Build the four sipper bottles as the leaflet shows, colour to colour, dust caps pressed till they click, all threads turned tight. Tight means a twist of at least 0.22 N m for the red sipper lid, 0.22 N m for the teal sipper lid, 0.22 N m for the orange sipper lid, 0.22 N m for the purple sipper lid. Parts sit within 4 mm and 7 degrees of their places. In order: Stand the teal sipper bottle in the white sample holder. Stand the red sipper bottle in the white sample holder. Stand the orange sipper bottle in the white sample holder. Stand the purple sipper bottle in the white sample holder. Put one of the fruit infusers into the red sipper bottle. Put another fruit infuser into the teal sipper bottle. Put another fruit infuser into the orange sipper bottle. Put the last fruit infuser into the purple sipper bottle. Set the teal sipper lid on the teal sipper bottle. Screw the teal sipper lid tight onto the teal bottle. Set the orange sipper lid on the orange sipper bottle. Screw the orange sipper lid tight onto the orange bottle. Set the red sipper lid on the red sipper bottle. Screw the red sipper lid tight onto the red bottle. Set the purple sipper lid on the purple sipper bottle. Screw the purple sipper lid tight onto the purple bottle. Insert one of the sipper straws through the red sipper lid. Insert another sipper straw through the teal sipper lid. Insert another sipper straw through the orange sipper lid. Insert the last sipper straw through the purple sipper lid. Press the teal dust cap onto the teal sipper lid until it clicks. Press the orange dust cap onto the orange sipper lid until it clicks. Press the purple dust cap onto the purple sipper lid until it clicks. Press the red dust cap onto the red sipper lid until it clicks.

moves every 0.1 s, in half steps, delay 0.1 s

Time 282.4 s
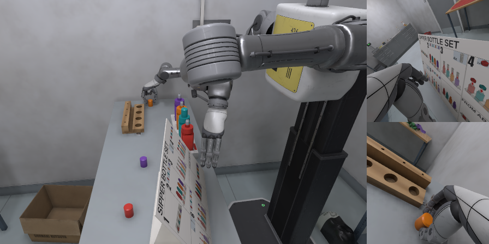C531 R449666596500600500400500503027t515527634i525572635m507569635r489543571e559603576 L522622408500600500521500598104t509510633i525388635m506387635r489387631e516531362

Rt501503500i500496500m500498500
Rt500499500i500496500m499500500
Rt500502500i500499500m500498499
Rt501515497i499495498m499492497r500500498
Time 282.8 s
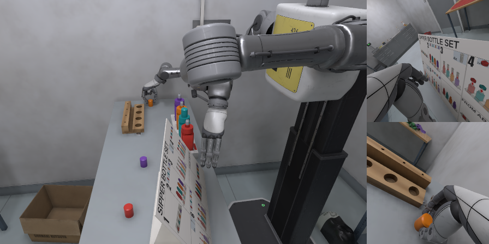C531 R449666596500600500400500503026t515527634i525569636m507568636r489543571e559603576 L522622408500600500521500598104t509510633i525388635m506387635r489387631e516531362

Rt502525493i499491497m499488495r500500497
R502496498t502523493r500500497
R502478498t502523493i499489497m500488496r500500497
R502454498t502522493i498488496m500488495r500500497
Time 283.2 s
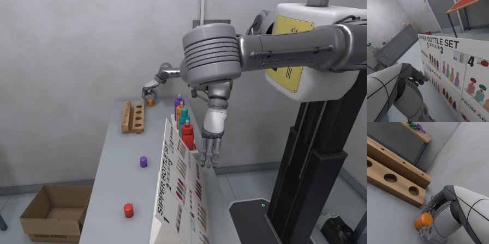C531 R449664596500600500400500503022t515530634i526569635m506567635r489544568e559603577 L522622408500600500521500598104t509510633i525388635m506387635r489387631e516531362

R504442499t502523493r500500497
R504440499t502524492i498487496m499487494r500500497
R502458498t502527491i498486496m499486494r500501497
R502482498t503529489i498485495m500485493r500501497
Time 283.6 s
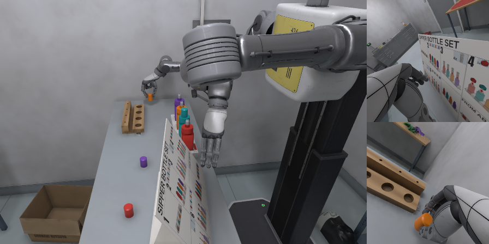C531 R449654596500600500400500503021t515530634i525569635m506566635r489544564e561600580 L522622408500600500521500598104t509510633i525388635m506387635r489387631e516531362

Rt503530489m500485493r500501497
Rt503530489r500501498
Rt503530489
Rt503530489r500502499
Rt503530489
R504496499t503530489
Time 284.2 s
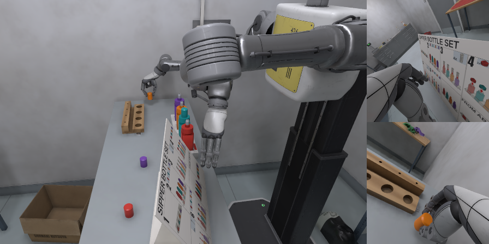C531 R449653596500600500400500503021t515530634i526568635m507566635r489547560e561600580 L522622408500600500521500598104t509510633i525388635m506387635r489387631e516531362

Rt503530489
Rt503530489
Rt503530489
Rt503530489
R505494491500498500500t503530489
R511484468500492500500t503530489
R520474442500484500500t503530489
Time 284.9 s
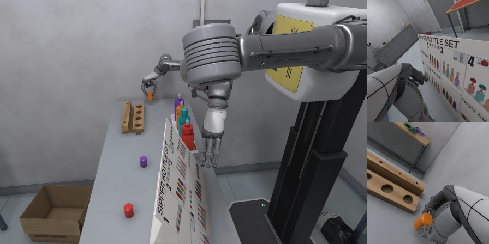C531 R450653595500600500400500501021t515530634i526568635m507566635r489547560e562600581 L522622408500600500521500598104t509510633i525388635m506387635r489387631e516531362

R528464419500472502500t503530489
R536456400500462500500t503530489
R539454393498454498500t503530489
R543454395498448498500t503530489
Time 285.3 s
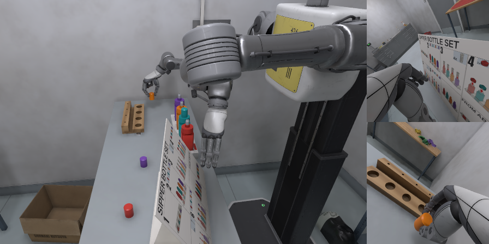C531 R456645576500600501402500479021t515530634i526568635m507566635r489547560e568599584 L522622408500600500521500598104t509510633i525388635m506387635r489387631e516531362

R546452398498444500500t503530489
R550452400498440498500t503530489
R554454401496438499500t503530489e492474517
R558452402496438499500t503530489
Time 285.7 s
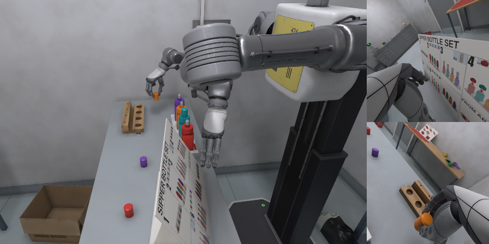C531 R466635554499600501420500440021t515530634i526568635m507566635r489547560e570593589 L522622408500600500521500598104t509510633i525388635m506387635r489387631e516531362

R565452407498440498500t503530489
R572452412498442498500t503530489
R577452418498444498500t503530489
R581454421498448498500t503530489
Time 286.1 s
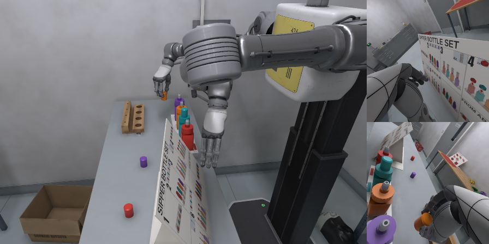C531 R480625535499600500453500412021t515530634i526568635m507566635r489547560e569587593 L522622408500600500521500598104t509510633i525388635m506387635r489387631e516531363

R583456421497454496500t503530489
R578464428497460496500t502530489e486496498
R560484444498472498500t502530489
R541502462498484498500t502530489
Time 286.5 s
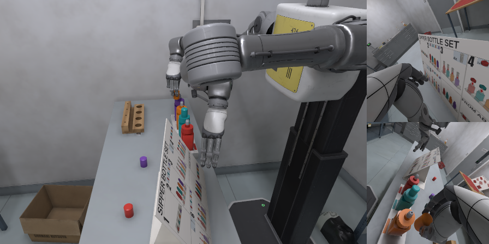C531 R496618520499600500483500401021t515530634i526568635m507566635r489547560e568585594 L522622408500600500521500598104t509510633i525388635m506387635r489387631e516531363

R521504481498492498500t502530489
Rt502530489
Rt502530489
R502498498500500498500t502530489
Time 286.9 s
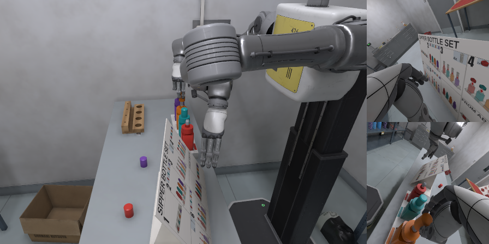C531 R500619516499600499488499401021t515530634i526568635m507566635r489547560e568586594 L522622408500600500521500598104t509510633i525388635m506387635r489387631e516531363

Rt502530489
Rt502530489m499485494
Rt502530489
Rt502530489i498485495
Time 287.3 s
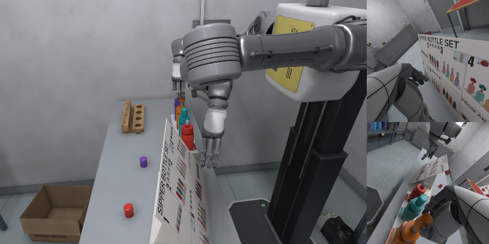C531 R500619516500600499488499401021t515530634i526568635m507566635r489547560e568586593 L522622408500600500521500598104t509510633i525388635m506387635r489387631e516531363

R502502500t502530489m499485493
R502506500t502530489
R502514500t502530489
R502520498502500502500t502530489
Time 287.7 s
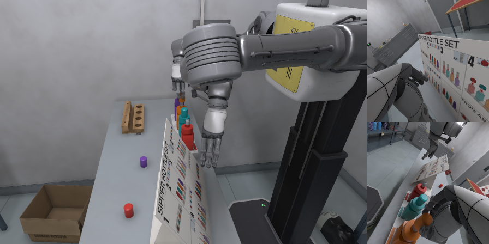C531 R500620516500600499489499401021t515530634i526568635m507566636r489547560e568586593 L522622408500600500521500598104t509510633i525388635m506387635r489387631e516531363

R502522498t502530489
R504522497t502530489
R504524499t502530489
R504524499t502530489
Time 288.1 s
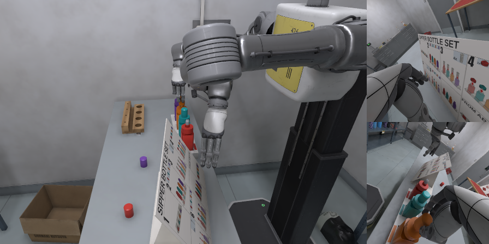C531 R500625516500600499489499401021t515530634i526568635m507566636r489547560e570589592 L522622408500600500521500598104t509510633i525388635m506387635r489387631e516531363

R502520498t502530489
R502518498t502530489
R502512498t502530489
Rt502527490i497486495m499487494
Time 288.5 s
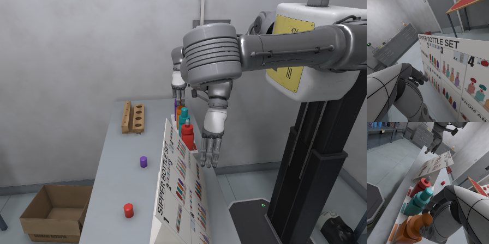C531 R500629516499600500489499401021t515530634i526568635m507566635r489547560e570590591 L522622408500600500521500598104t509510633i525388635m506387635r489387631e516531363

R502508500t501513497i499494498m500494498
R502504500t500501500i500501500m500500501
R504502499t500500501m500501500
Rt500499500i500501500m500501500
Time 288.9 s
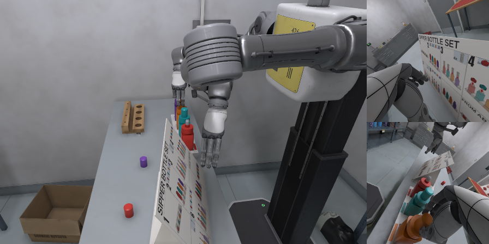C531 R500629516500600500489500401024t515528634i526569635m507567636r489547560e570590592 L522622408500600500521500598104t509510633i525388635m506387635r489387631e516531363

Ri500501500m500501499
Rt500499499i500502500m500502500
Rt499496499i500506500m500507500r500499502
R502496498t499495500i500507500m500511500r500498505
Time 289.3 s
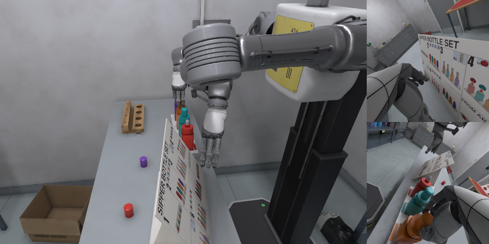C531 R500629516500600500489500401027t515527634i526571635m507569635r489547560e570590592 L522622408500600500521500598104t509510633i525388635m506387635r489387631e516531363

Rt499497500i500505500m500508500r500497507
R502490498m500503500r500498507
R501462496500498500500t500497500i499503500m500503500r500499506
R494442485500496500500t500498500i499503500
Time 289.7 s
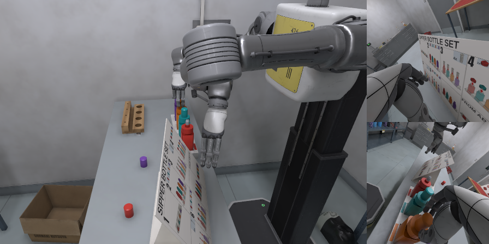C531 R500628516500600499489499401038t514523634i526577635m507578635r489544568e569588592 L522622408500600500521500598104t509510633i525388635m506387635r489387631e516531363

R475448453500494500500r500500502
R456472424500492500500e410520451
R446512409500490500500e409540429
R443544405500490500500
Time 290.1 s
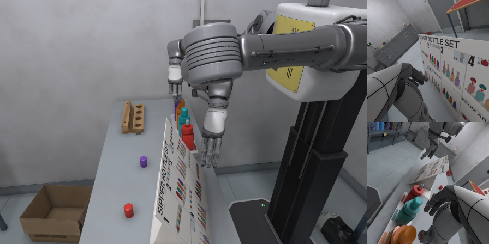C531 R492620505500600500494500400043t514521634i525580635m507580635r489544571e552591583 L522622408500600500521500598104t509510633i525388635m506387635r489387631e516531362

R445554405500490502500
R447556405500488502500
R448556407500488502500
R445558405498488502500
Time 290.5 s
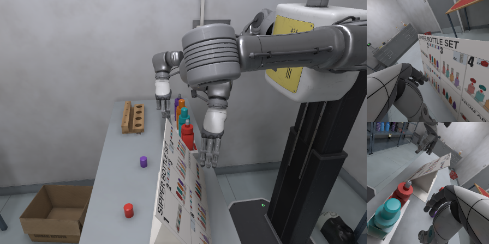C531 R480632484501600500503500400043t514521634i525580635m507580635r489544571e537598564 L522622408500600500521500598104t509510633i525388635m506387635r489387631e516531363

R445558405498490502500
R445558405501490504500
R445558405501492504500
R451552412499494504500
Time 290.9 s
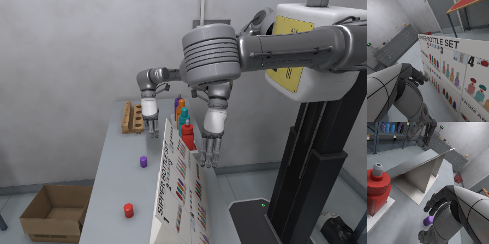C531 R467645463501600500511500401043t514521634i525580635m507580635r489544571e524601542 L522622408500600500521500598104t509510633i525388635m506387635r489387631e516531363

R461542431499494504500
R475530453
R489514477
hold
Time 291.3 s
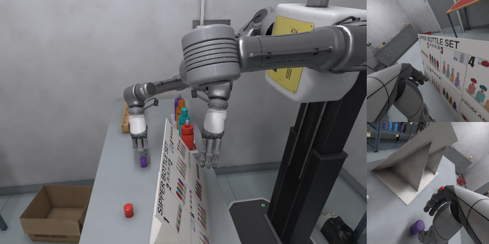C531 R459653450501600500515500401043t514521634i525580635m507580635r489544571e519600529 L522622407500600500521500598104t509510633i525388635m506387635r489387631e516531363

hold
hold
hold
hold
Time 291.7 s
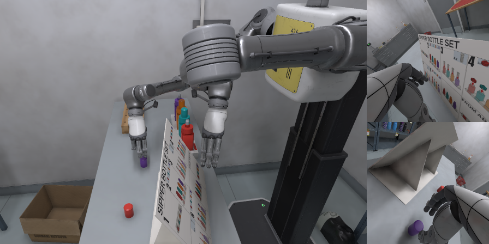C531 R459654450500600500515500401043t514521634i525580635m507580635r489544571e519600530 L522622408500600500521500598104t509510633i525388635m506387635r489387631e516531363

R500500500
R500500502
hold
hold
R504522499
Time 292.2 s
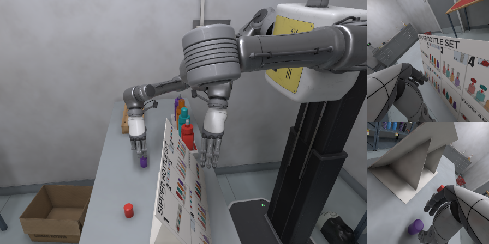C531 R459654450500600500515500401043t514521634i525580635m507580635r489544571e519600530 L522622408500600500521500598104t509510633i525388635m506387635r489387631e516531363

R504546499
R502554500
R502546500500500500500t500502500i500499500m500498500
R502528500t501505500i500496500m500495500
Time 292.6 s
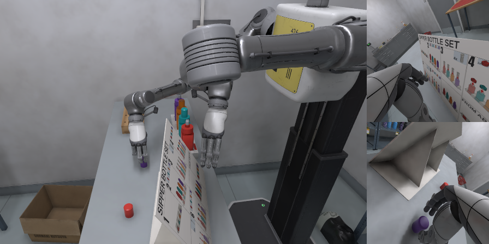C531 R459663450500600500515500401043t514521634i525580635m507580635r489544571e521602526 L522622408500600500521500598104t509510633i525388635m506387635r489387631e516531363

R502510500
Rt501504500i500496500m500495500
Rt500503500i500496500m500495500
Rt500503500i500496500m500495500
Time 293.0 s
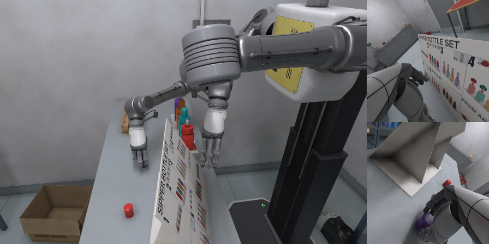C531 R459666450500600500515500401033t515526634i525576635m507575635r489544571e521603526 L522622408500600500521500598104t509510633i525388635m506387635r489387631e516531363

Rt500503500i500496500m500495500
Rt500503500i500496500m500495500
Rt501503500i500496500m500495500
Rt500499500i500495500m500501500
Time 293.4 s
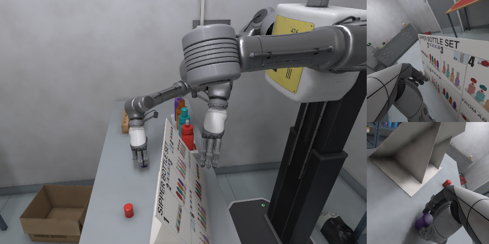C531 R459666450500600500515500401026t515528634i525571635m507569636r489544571e521603526 L522622408500600500521500598104t509510633i525388635m506387635r489387631e516531363

Rt500505499i500498500m500497499
Rt502518495i499494498m500492496r500500498
Rt503529491i498489496m499486494r500500497
Rt502522494i499491497m500490496r500500497
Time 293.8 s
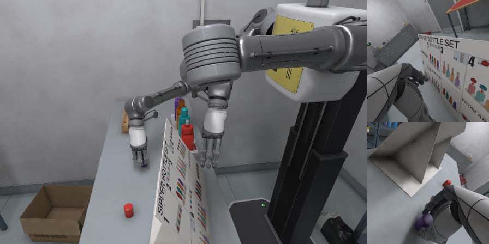C531 R459666450500600500515500401023t515530634i525570635m507568635r489544570e521603526 L522622408500600500521500598104t509510633i525388635m506387635r489387631e516531363

R504494499t502521494i499489497m500489496r500500497
R504472499t502521494r500500497
R502450502t502521494r500500497
R502442502t502521494r500501497
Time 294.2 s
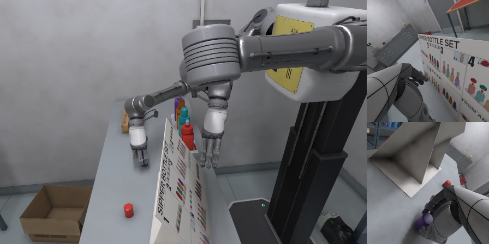C531 R459662450500600500515500401022t515530634i526569635m507568635r489544566e521602528 L522622408500600500521500598104t509510633i525388635m506387635r489387631e516531363

R502446502t502524492i498488496m499487495r500501497
R502466500t503527490i498487495m499486494r500501497
Rt503528490i498486495r500501497
Rt503528490m499486494
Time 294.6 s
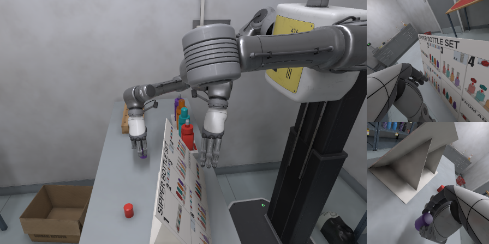C531 R459654450500600500515500401022t515531634i526569635m507568635r489545562e519600530 L522622408500600500521500598104t509510633i525388635m506387635r489387631e516531363

Rt503528490r500501499
R505496503t503528490r500501499
R511486523500504500500t503528490
R522476549500508500500t503528490
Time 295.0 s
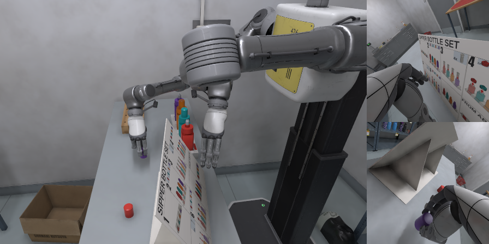C531 R459653451500600500514500401022t515531634i526569635m507568635r489546560e520600532 L522622408500600500521500598104t509510633i525388635m506387635r489387631e516531363

R534466576500514500500t503530489i497485495m499485493
R542460595500518500500t503530489
R546458602500522500500t503530489e561508594
R546456602500526498500t503530489
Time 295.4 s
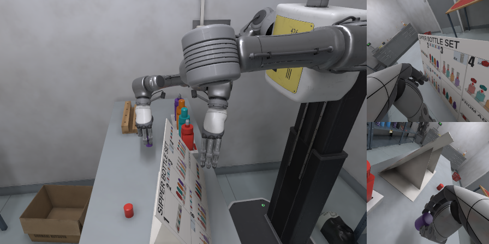C531 R466646468499600500503500400021t515531634i526569635m507568635r489546560e531602552 L522622408500600500521500598104t509510633i525388635m506387635r489387631e516531363

R546456602500528498500t503530489
R545456600500530498500t503530489
R545456600500532500500t503530489
R546456602500532500500t503530489
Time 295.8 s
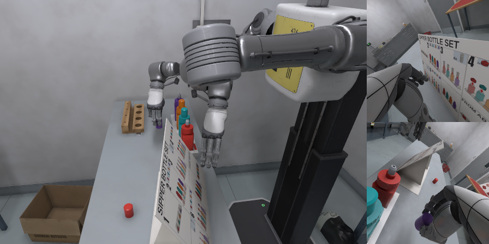C531 R476636491499600500480499402021t515531634i525569635m506568635r489546560e548600572 L522622408500600500521500598104t509510633i525388635m506387635r489387631e516531363

R546456602500530498500t503530489e579478569
R545456600500530498500t503530489
R545456600502530500500t503530489
R545456600502528500500t503530489
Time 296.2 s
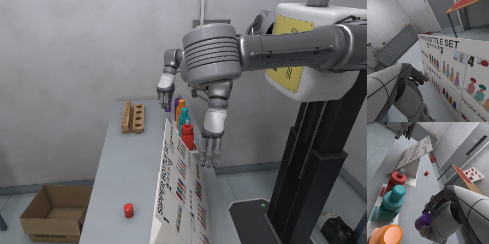C531 R485626513498600499458498409021t515531634i525569635m506568635r489546560e567594588 L522622408500600500521500598104t509510633i525388635m506387635r489387631e516531363

R546456602500524498500t503530489e583458552
R543462599500520498500t503530489
R534482578502516500500t503530489
R524500553502510500500t503530489
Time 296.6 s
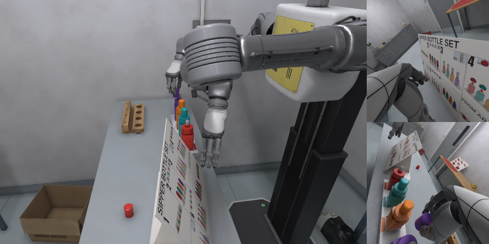C531 R494618535498600499443498418021t515531634i525569635m506568635r489546560e585586597 L522622408500600500521500598104t509510633i525388635m506387635r489387631e516531362

R512504527t503530489
R505502507t503530489
Rt503530489
Rt503530489m500486494
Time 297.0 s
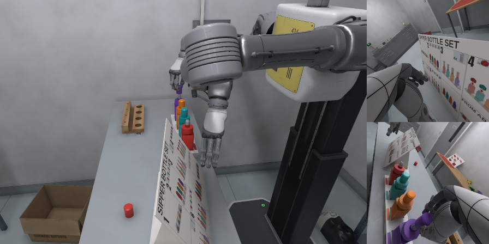C531 R497619540498600500441499419021t515531634i525569635m506568635r489546560e588585598 L522622408500600500521500598104t509510633i525388635m506387635r489387631e516531362

Rt503530489
Rt503530489
R504496497t502530489
Rt503530489
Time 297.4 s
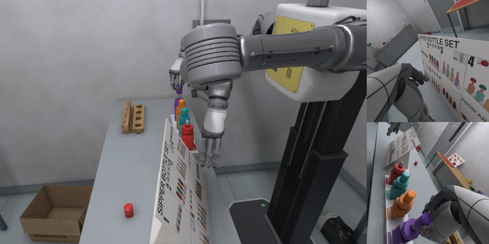C531 R497619540498600500441499419022t515531634i526569635m508568635r489546560e588585598 L522622408500600500521500598104t509510633i525388635m506387635r489387631e516531362

Rt503530489
Rt503530489
Rt503530489
Rt503530489
R504500497t503530489
R503506495500500498500t503530489
R501512496t503530489
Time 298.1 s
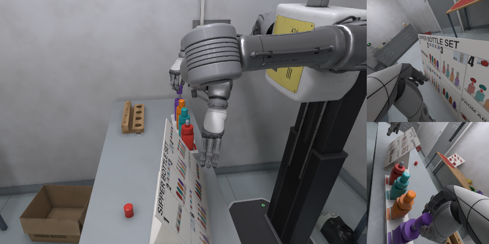C531 R497620540499600500441499419022t515531634i526569635m508568635r489546560e588585598 L522622408500600500521500598104t509510633i525388635m506387635r489387631e516531362

R502518498t503530489
R502522498t503530489
R502524500t503530489
R504524497t503530489
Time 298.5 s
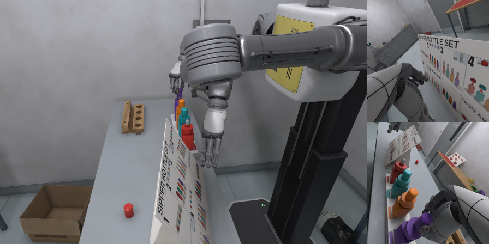C531 R497625540499600500441499419022t515531634i526569635m508568635r489546560e589587597 L522622408500600500521500598104t509510633i525388635m506387635r489387631e516531362

R504524497t503530489
R502520500t503530489
R502518500t503530489
R504514497t503530489
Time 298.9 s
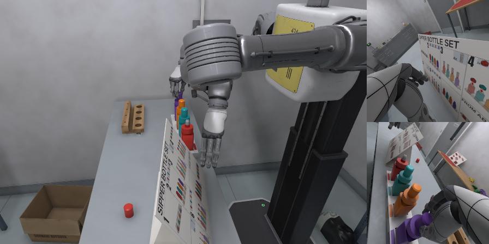C531 R497629540499600500441499419021t515531634i526569635m508568635r489546560e590589596 L522622408500600500521500598104t509510633i525388635m506387635r489387631e516531362

Rt503530489
R504508499t501516496i499493498m499493498
R502504500t500501500i500500501m500500501
R502502498t500499500i500501500m500501500
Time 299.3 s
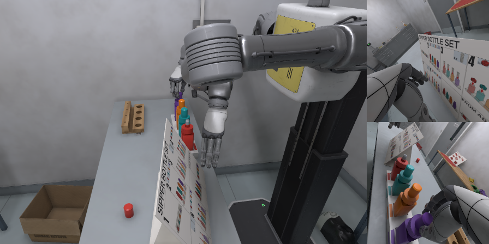C531 R497629540499600500441499419023t515530634i526570635m507568635r489546560e590589596 L522622408500600500521500598104t509510633i525388635m506387635r489387631e516531363

hold
Rt500500499i500501499m500501499
Rt500500499i500501500m500501500
Rt499496500i500505500m500506500r500500501
Rt499494500i500507500m500508500r500498505
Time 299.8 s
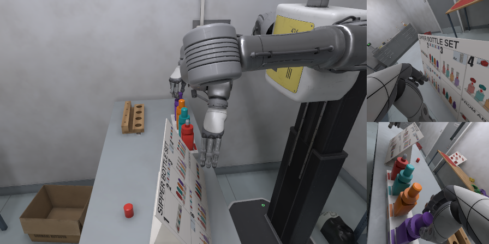C531 R497630540499600500441499419027t515528634i526572635m507570635r489546560e590589595 L522622408500600500521500598104t509510633i525388635m506387635r489387631e516531362

Rt499496500i500505500r500499506
Rt500499500r500499506
Rr500499506 Lr500504501
Rr500499505 Lr499525499
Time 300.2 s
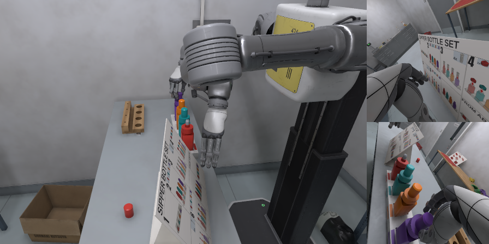C531 R497630539499600500441499419038t514524634i526577635m507577635r489545567e590589595 L522622408500600500521500598104t509510633i525388635m506387635r489387631e516531362

Li501500500r499561478
Lr500564450
Lr502540444
Lr502511461
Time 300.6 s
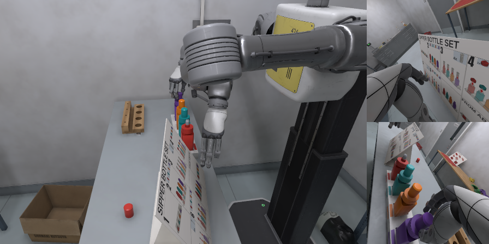C531 R497630539499600500441499419037t514524634i526577635m507578635r489544571e590589595 L522622408500600500521500598104t509510633i526388635m506387635r488454597e516531362

Rm499500500 Lr501501488
Lr500500496
R504488501500504500500 L502490498t501496501i500503501m500502500
R507462507500516500500e506498501 L502464498t501492501i500507501m500506500e500462502
